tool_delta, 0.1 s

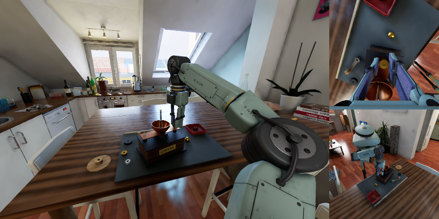R 53 222 465, -1 100 3, 67 3 -75, 24. Base. Head 13 19. Camera 352, 0 32 95, 100 0 0

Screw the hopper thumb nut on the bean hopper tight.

R499503500501499560494 B500500500
